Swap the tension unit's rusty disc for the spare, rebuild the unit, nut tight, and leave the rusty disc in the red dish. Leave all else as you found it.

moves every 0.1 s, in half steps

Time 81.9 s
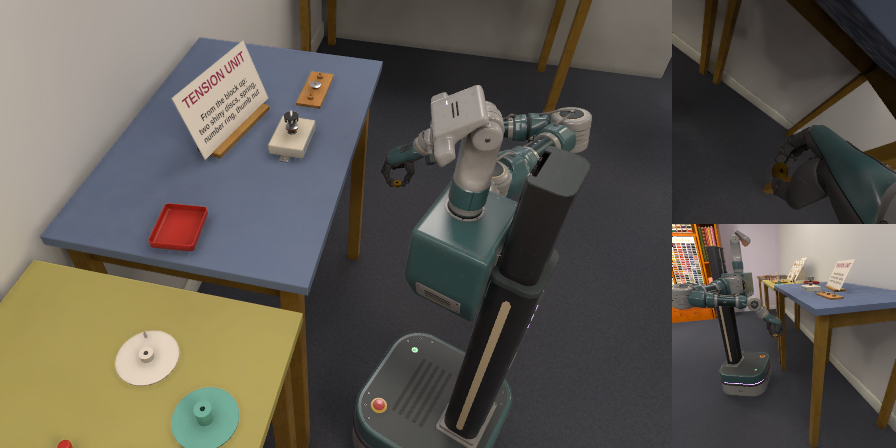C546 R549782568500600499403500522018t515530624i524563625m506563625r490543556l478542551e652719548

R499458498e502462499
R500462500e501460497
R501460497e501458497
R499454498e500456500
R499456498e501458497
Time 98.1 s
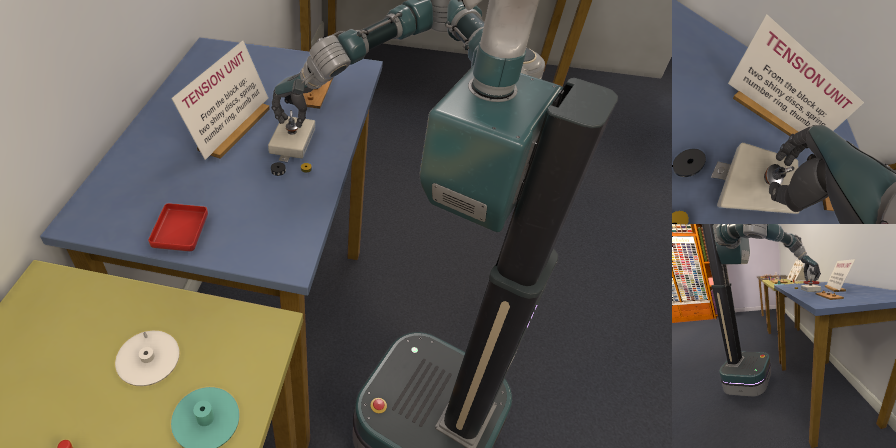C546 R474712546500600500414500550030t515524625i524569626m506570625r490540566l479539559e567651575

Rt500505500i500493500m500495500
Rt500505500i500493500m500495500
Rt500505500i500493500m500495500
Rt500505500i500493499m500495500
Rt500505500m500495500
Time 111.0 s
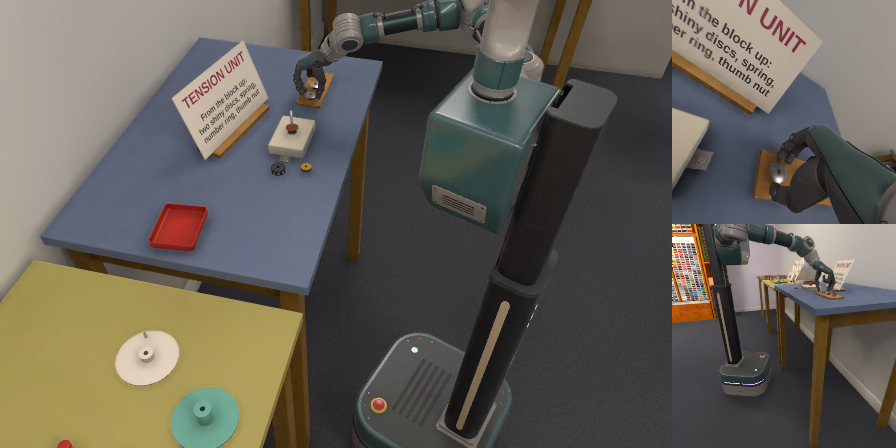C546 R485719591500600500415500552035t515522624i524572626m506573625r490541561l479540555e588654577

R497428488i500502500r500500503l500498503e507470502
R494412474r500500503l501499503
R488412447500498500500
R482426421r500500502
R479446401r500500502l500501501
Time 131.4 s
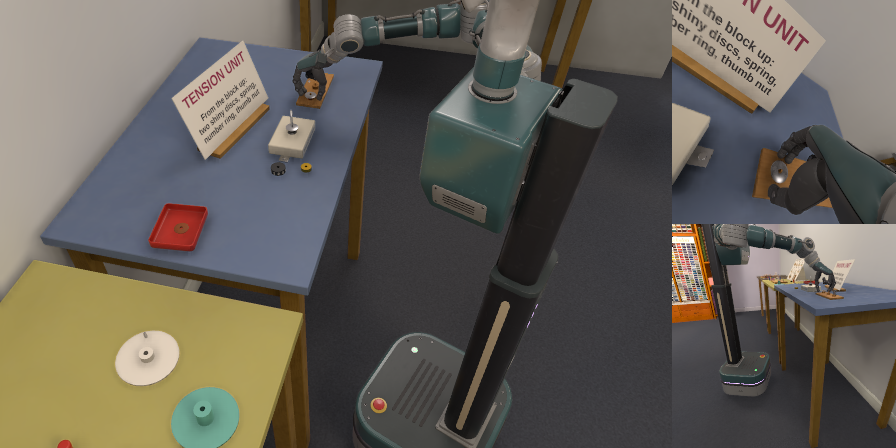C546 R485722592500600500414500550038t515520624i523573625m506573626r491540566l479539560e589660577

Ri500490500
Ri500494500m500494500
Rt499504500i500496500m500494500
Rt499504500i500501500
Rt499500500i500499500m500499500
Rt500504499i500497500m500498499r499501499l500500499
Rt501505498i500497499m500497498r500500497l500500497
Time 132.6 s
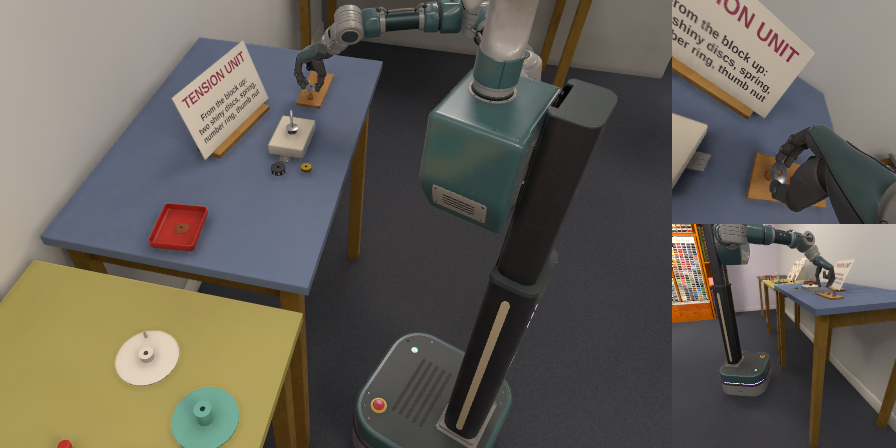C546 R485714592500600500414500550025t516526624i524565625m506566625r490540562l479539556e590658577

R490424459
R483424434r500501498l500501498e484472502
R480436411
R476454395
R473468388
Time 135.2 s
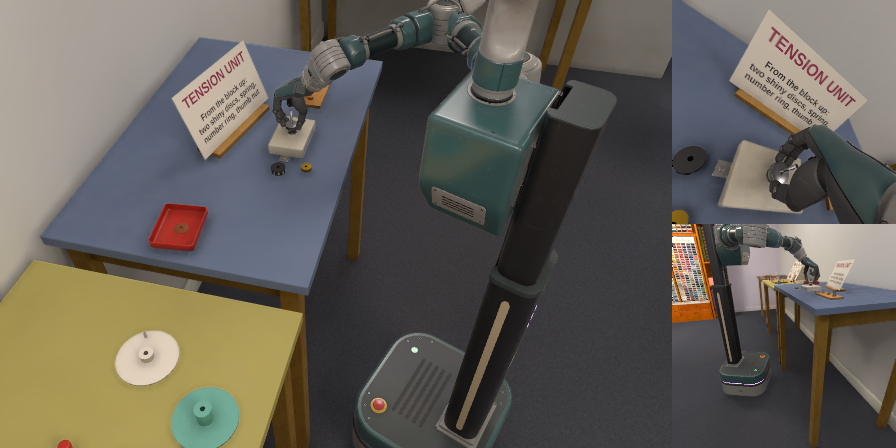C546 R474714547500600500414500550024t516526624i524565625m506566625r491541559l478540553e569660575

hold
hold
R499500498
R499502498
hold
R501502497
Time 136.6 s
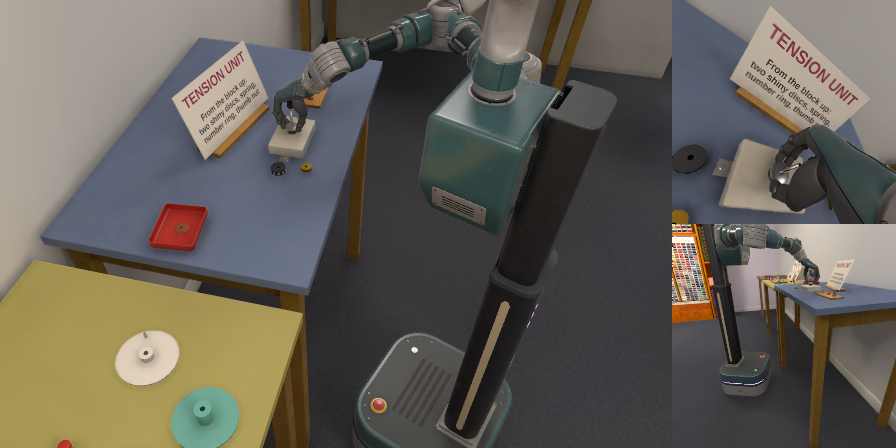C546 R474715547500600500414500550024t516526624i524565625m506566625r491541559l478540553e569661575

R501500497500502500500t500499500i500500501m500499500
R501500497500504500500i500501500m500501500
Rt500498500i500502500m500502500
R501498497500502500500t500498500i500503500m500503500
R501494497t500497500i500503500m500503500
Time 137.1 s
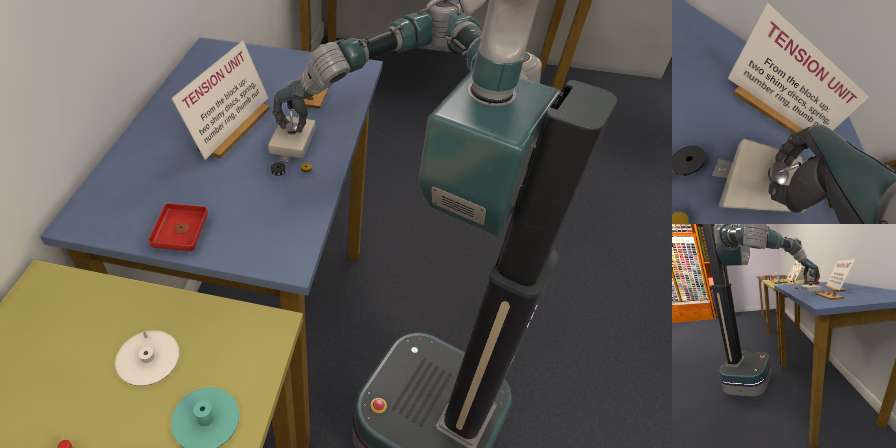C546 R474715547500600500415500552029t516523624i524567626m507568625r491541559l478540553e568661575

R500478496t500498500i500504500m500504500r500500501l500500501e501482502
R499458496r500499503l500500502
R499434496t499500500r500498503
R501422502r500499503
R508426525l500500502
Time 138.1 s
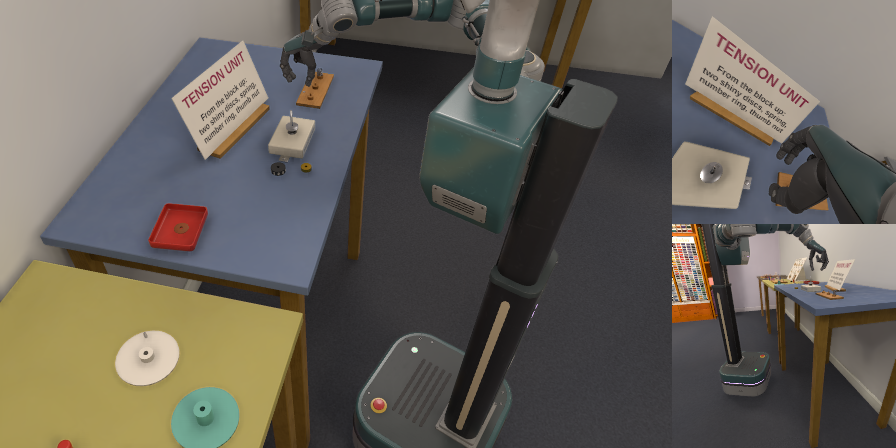C546 R480696570500600500414500551034t515522624i524571625m507572626r490540566l479539559e581651577

R526506604l500500501
R526510606
R526514606501498502500
R526518604
R527526601
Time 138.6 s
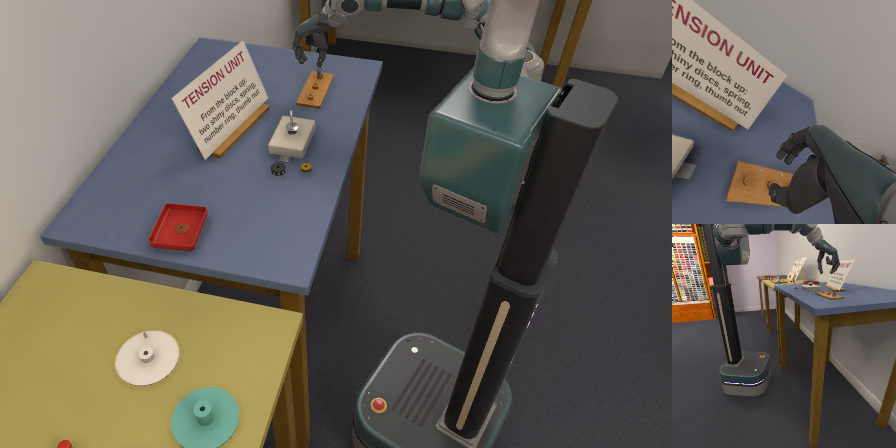C546 R486699598500600499414500551034t515522624i524571625m507572626r490540566l479539560e590653577

R525532598
R522546590
R519556576e489516500
R513564549502498499500e489514500
R507562523e493516498
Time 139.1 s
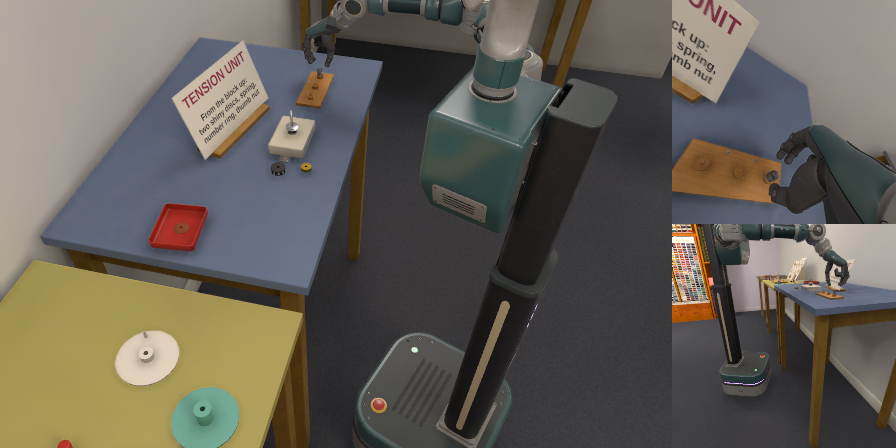C546 R491713618500600500413501550034t515522624i524571625m507572626r490540566l479539560e590656577

R501550504e495518498
R501532497e495516498
R500514496
hold
R501498497
hold
Rt500503500i500497500m500497500
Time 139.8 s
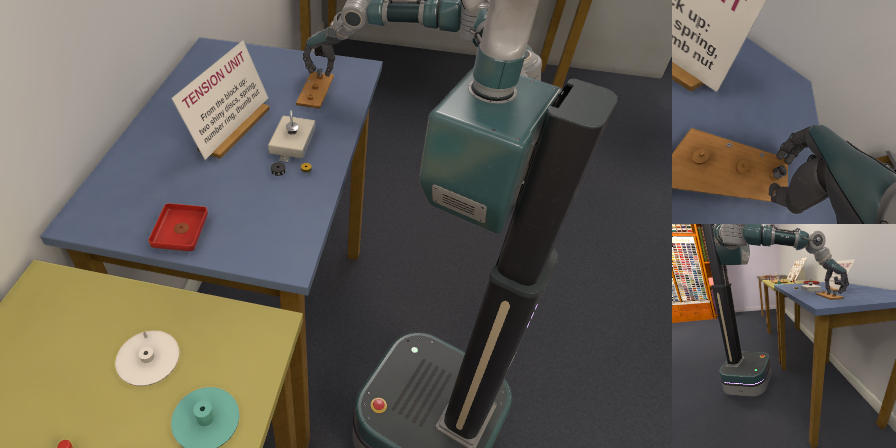C546 R491719618500600500413500550034t515522624i524571625m507572626r490540566l479539560e589659577

Rt500505500i500495500m500494500
Rt500505500i500495500
Rt500505500i500495500m500494500
Rt500504500i500495500m500494500
Rt500504500i500495500m500494500
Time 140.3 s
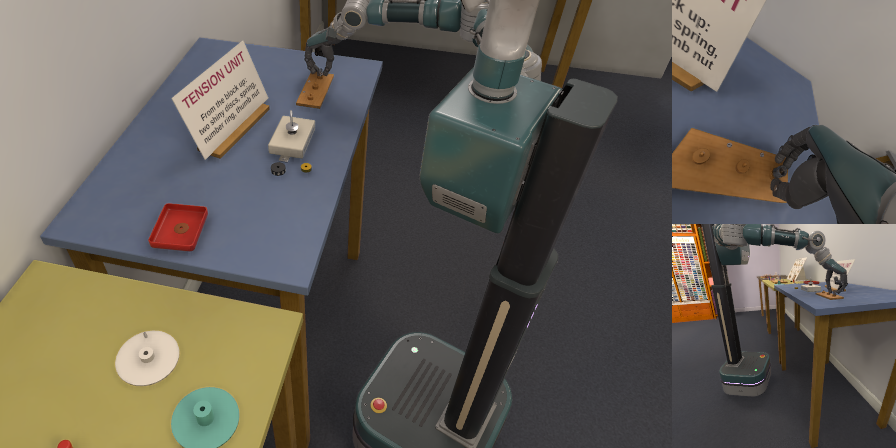C546 R491719618500600500413500550020t515529624i524564626m507564626r490540566l479539560e589659577

Rt500504500i500494500m500494500
Rt500504500i500494500m500494500
Rt500504500i500495500
Rt500501500i499498500m500499500
Rt500504498i499499499m500498498l500500499
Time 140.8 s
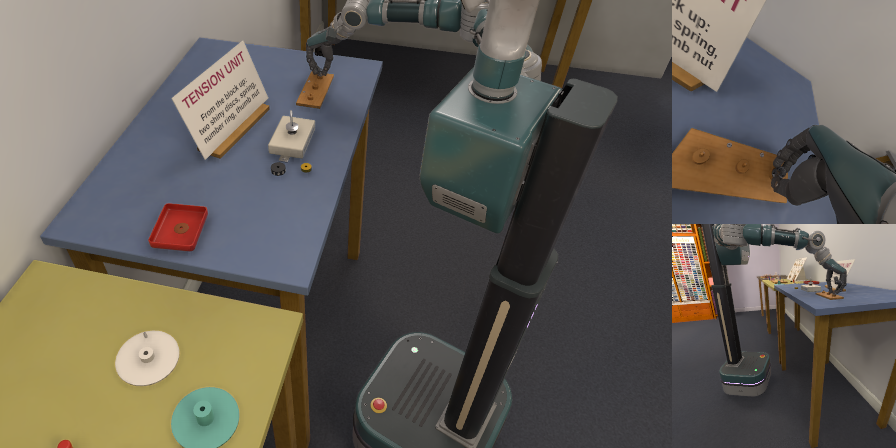C546 R491719618500600500413500550010t515532625i524557626m507558626r490540566l479539560e589659577

Ri499499499r500500497l500500497
R501496497t500506498i500497499m500495498
R501482497t500505499r500500497
R500464496r500501498l500501498
R497446488m499497499
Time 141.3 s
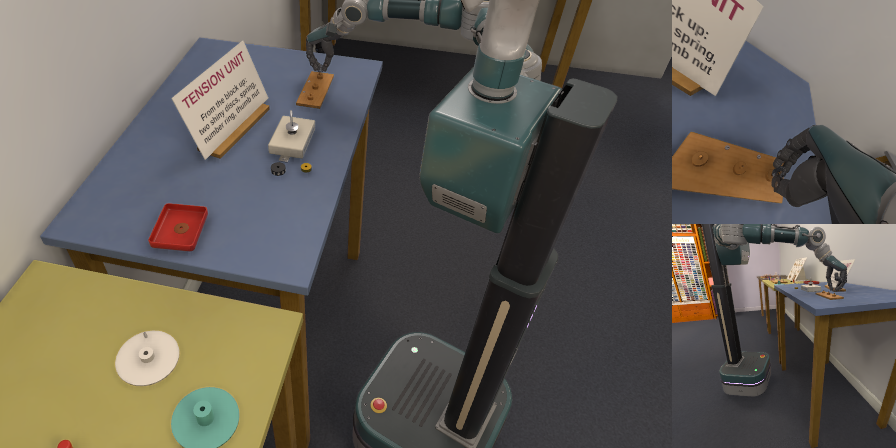C546 R491715618500600500413500550008t515533624i524555625m507557625r490541562l478540556e589658577

R495438476
R489436451
R484436425
R478446405e503478501
R477458397
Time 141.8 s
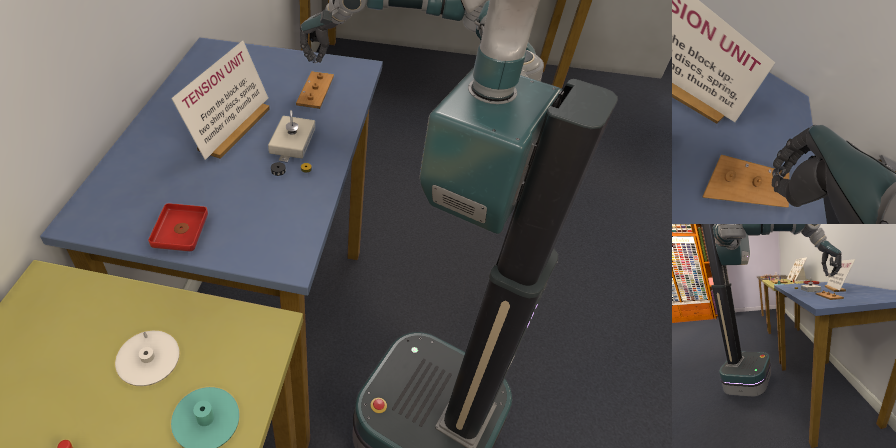C546 R487700602500600501413500550008t515533624i524556625m506557626r490541561l478540556e591653577

R476470394
R476476394
R475482392
R474486390
R476490389e459492499
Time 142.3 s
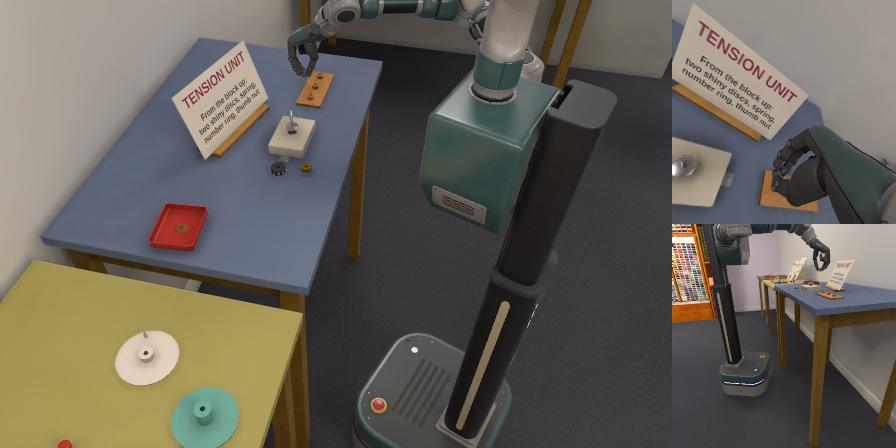C546 R481695575500600500413500550008t515533624i524556625m506557626r490541561l478540556e585652577

R477494391
R477498393
R477504397
R480508411
R485514429
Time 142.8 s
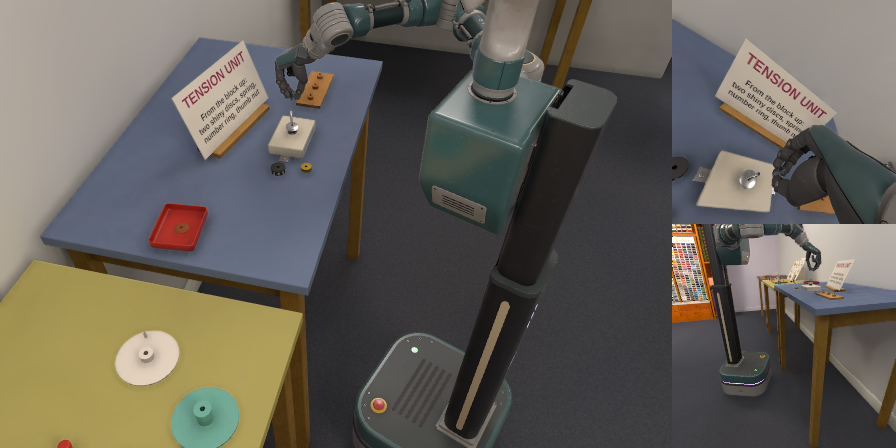C546 R475696550500600500413500550008t515533624i524556625m506557626r490541561l478540556e572652576

R491520456
R496522480
R500514496
hold
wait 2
R500500496
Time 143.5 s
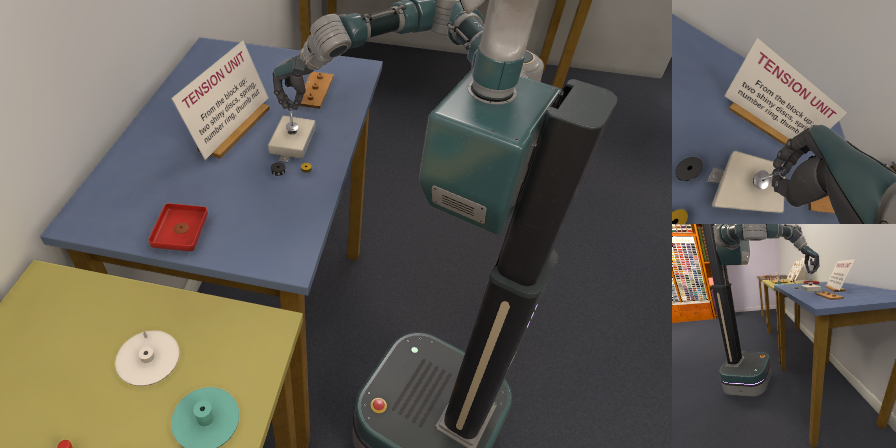C546 R474700547500600500413500550008t515533624i524556625m506557626r490541561l478540556e569654575

R500504496
R501508497e503496501
R501512497
R501522497
R501532497
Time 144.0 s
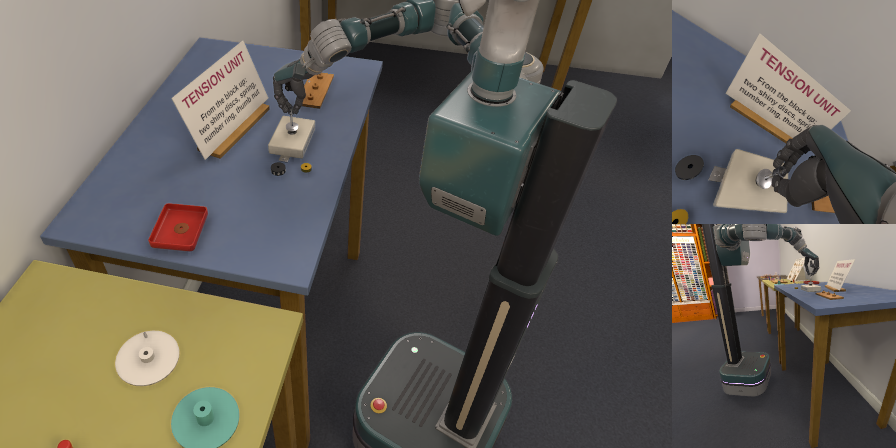C546 R474703546500600500413500550008t515533624i524556625m506557626r490541561l478540556e569654575

R501542497
R501542497
R500532496
R499520496
hold
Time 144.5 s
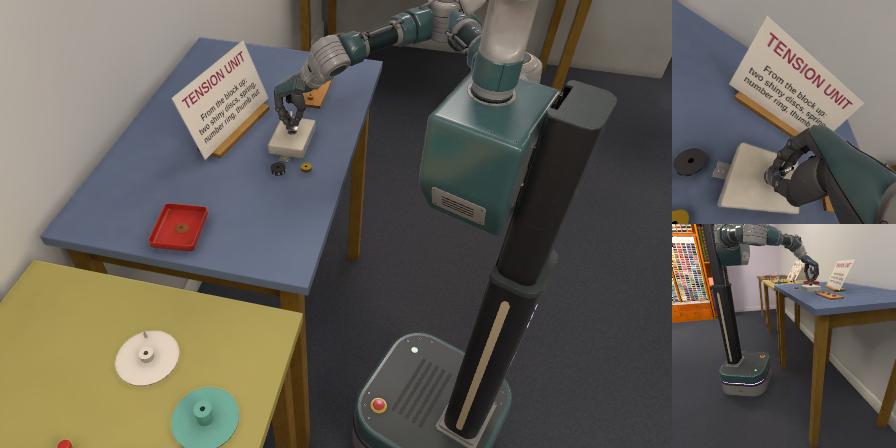C546 R474712546500600500413500550008t515533624i524556625m506557626r490541561l478540556e569658575

R501502497
hold
hold
hold
hold
hold
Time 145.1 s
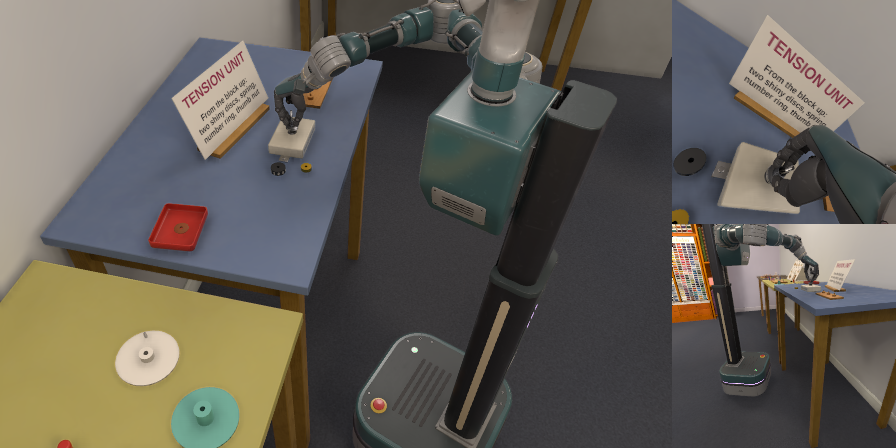C546 R474712546500600500413500550008t515533624i524556625m506557626r490541561l478540556e569659575

hold
hold
R501498497500502500500t500503500i499499500m500498500
R501498497500504500500t500501500i500499500m500499500
R501500497500504500500t500499500i500501500m500501500
R499500496t500498500i500502500m500502500
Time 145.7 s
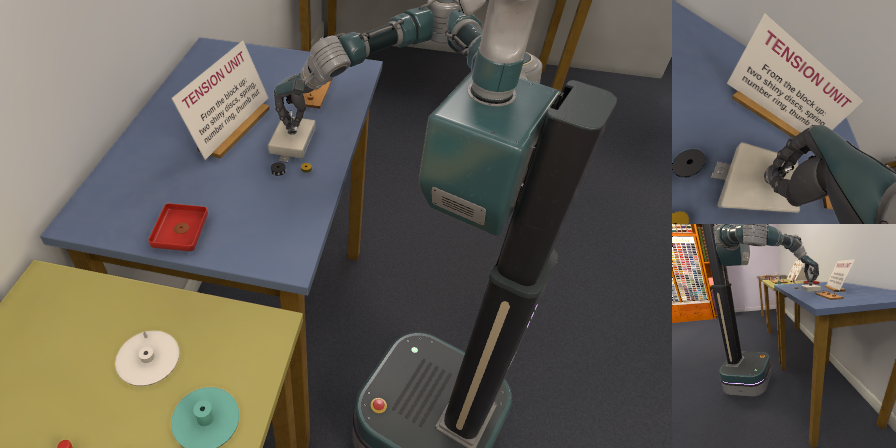C546 R474712547500600500414500552010t515532624i524556625m506557626r490541561l478540556e568659575

R499498496500502500500t500498500i500503500m500503500
R501494497t500497500i500503500m500503500
R501476497t500493500i500510500m500510500r500500502l500500501
R501456497t500488500i500515500m500514499l500500502
R500434494t500489500i500515500m500513499
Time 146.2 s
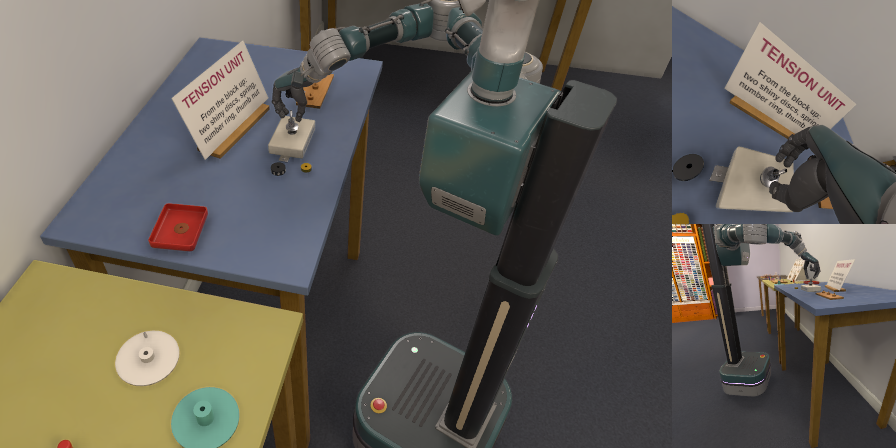C546 R474706546500600500415500552032t515522625i524569625m506570625r491541563l478540557e568657575

R499424486t500494500i500509500r499500502l500500502
R489440451e467468493
R480470416501498497500r500500502
R474504394l501499501
R476530395500498500500r500499501
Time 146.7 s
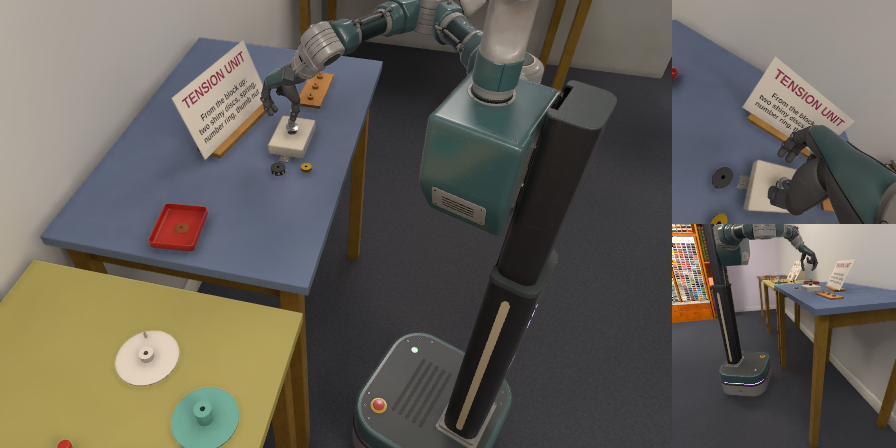C546 R470697529501600500414500552041t515519625i524575625m506575625r490541565l478540559e557652572

R482558410500498500500
R488574432500498500500
R491578456e472538483
R498572477
R499554492
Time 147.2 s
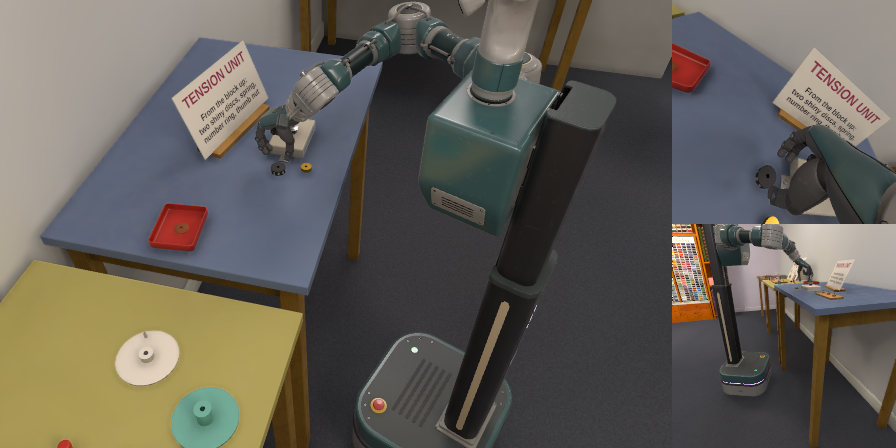C546 R467715517500600500414500551041t515519625i524575625m506575625r490540566l479539559e546661566

R501536497500498500500
R501516497
hold
hold
R499498498
R499500498
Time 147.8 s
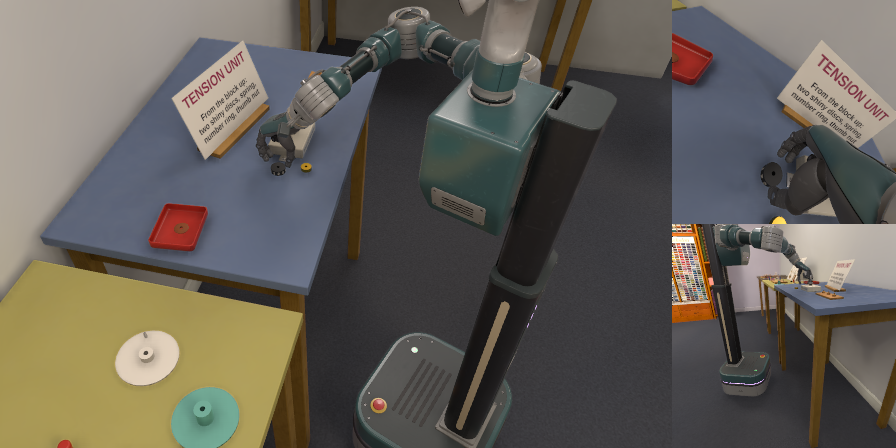C546 R467719517500600500413500550041t515519625i524575625m506575625r490540566l479539559e546664565

R499512498e501500497
R501524497e504506499
R501528497e503514497
R501528497e501516497
R499514498
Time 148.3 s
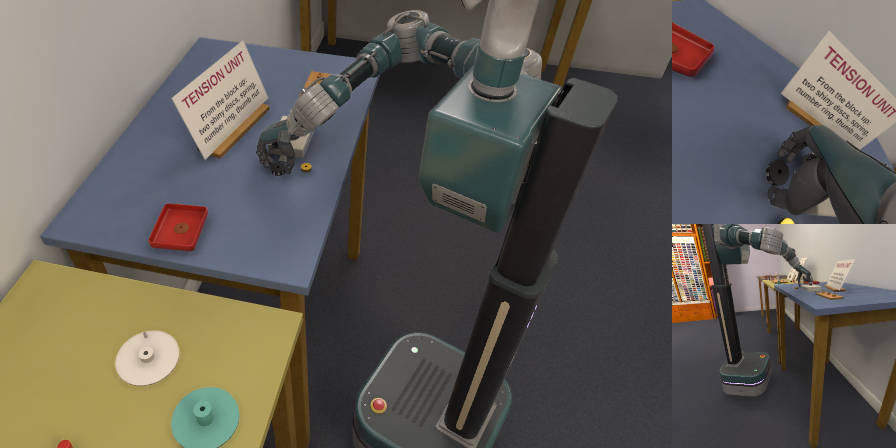C546 R467724517500600500413500550041t515519625i524575625m506575625r490540566l479539559e546666565

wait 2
R501498497
Rt500503500i500497500m500498500
Rt500506500i500495500m500496500
Ri500495500m500496500
Rt500505500i500495500m500496500
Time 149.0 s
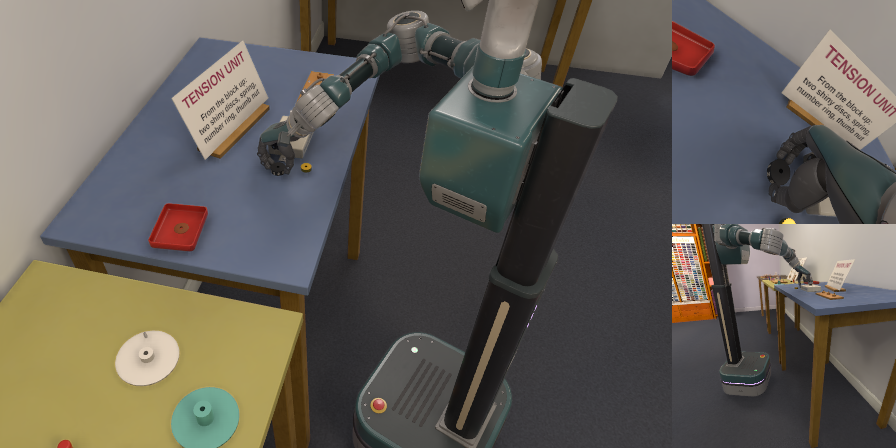C546 R467725517500600500413500550033t515523625i524571625m506571625r490540566l479539559e546666565

Rt500505500i500495500m500496500
Rt500500499i500499500m500496500
Rt500503499i499498499m500499500
Rt501508498i499497499m500499499r500500498l500500499
R501496497r500500497l500500497
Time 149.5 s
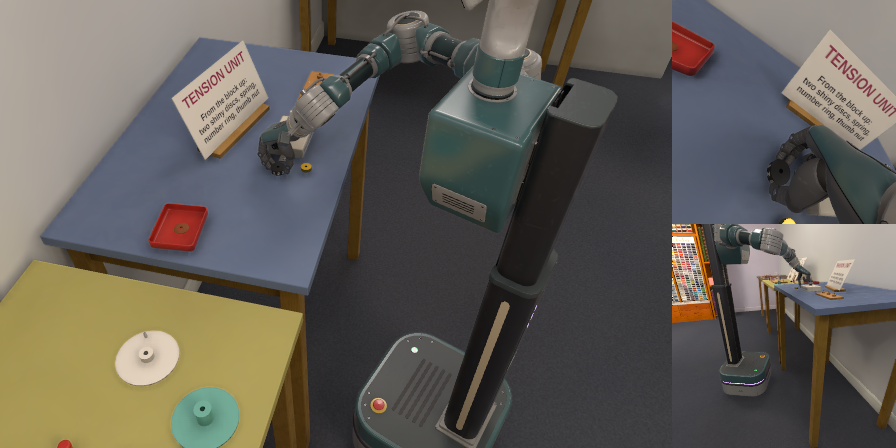C546 R467725517500600500413500550030t515524624i524569625m506569625r490540565l479539559e546666565

R501484497t501507499
R501470497501500502500r500500497
R499458498r500500497l501501498
R499452498i500496499l501501498
R501448497t500506499r500501497l501501498
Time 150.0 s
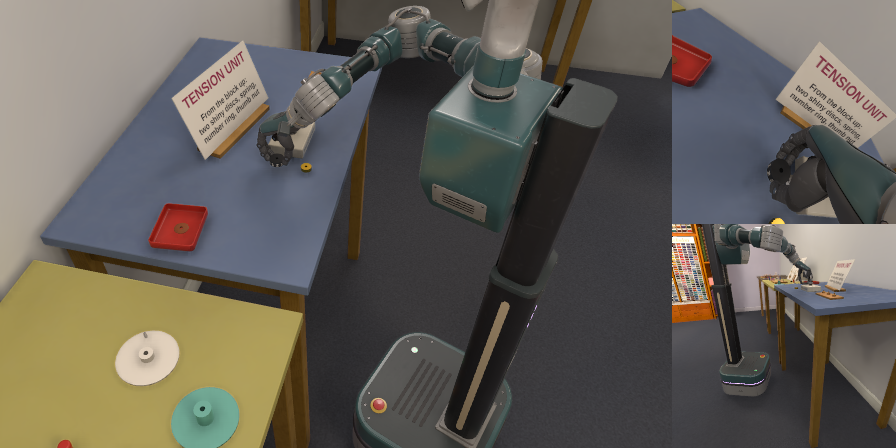C546 R467717517500600500413500550029t515525624i524569625m506569625r490540561l479540555e546663566

R503442501m500498499l500500498e503464507
R505432519l500501498
R510422537r500501498
R517430560m500498500
R521444576t501507499r500501499l500500499
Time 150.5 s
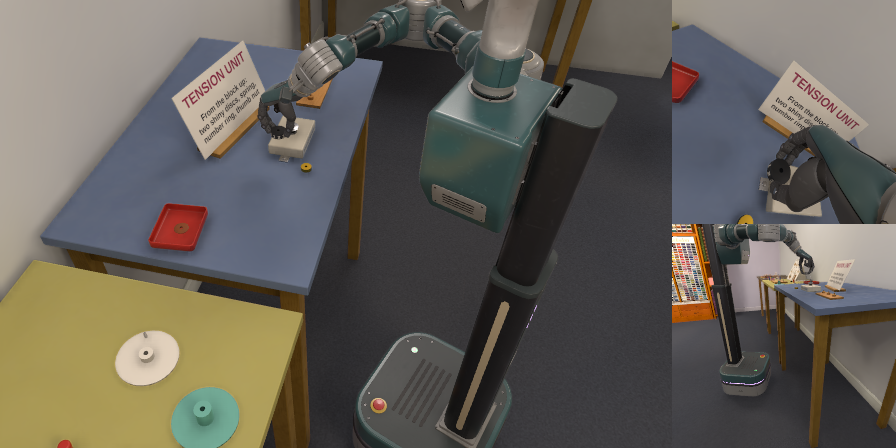C546 R469700525499600500413499550029t515525624i524569625m506569624r490541558l479541553e552653570

R523464586m500497500r500501499
R521482586i499495499e572488525
R518502574t501508498
R516514556m500497499
R509522529r500501499
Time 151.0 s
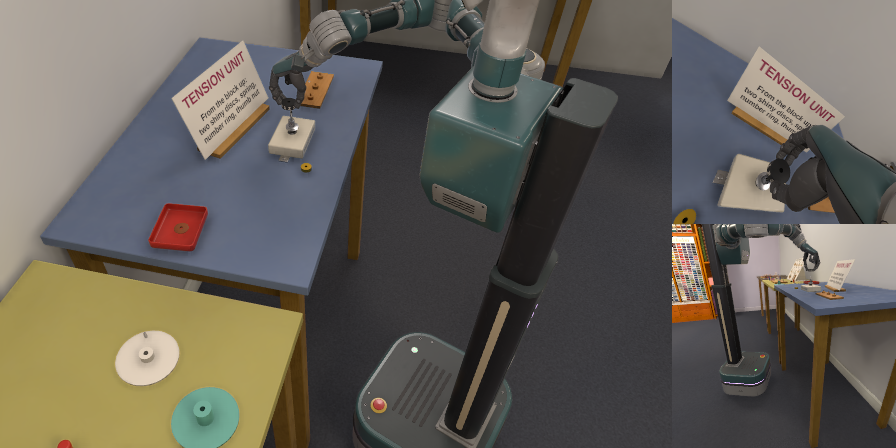C546 R474697545500600500413500550028t515526624i524569625m506569625r490542557l478541552e568651575

R504522509l500501499
R499514498
hold
hold
hold
R503502497
